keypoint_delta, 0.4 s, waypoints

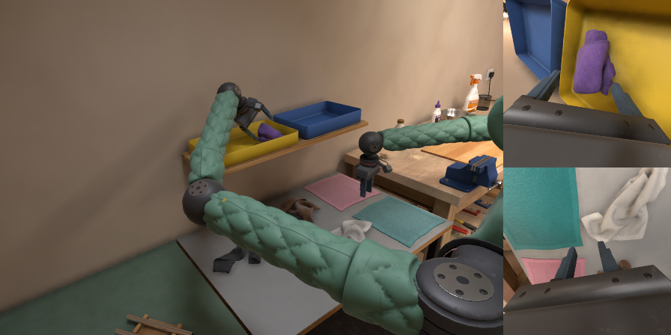R 415 686 1147, 0 100 0, -71 0 -71, 40. L 16 424 1253, 54 74 39, -61 67 -43, 95. Camera 856, -3 43 90, 100 6 0

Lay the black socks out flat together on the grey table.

R500500500500500500500500500 L491453492477507485490525494
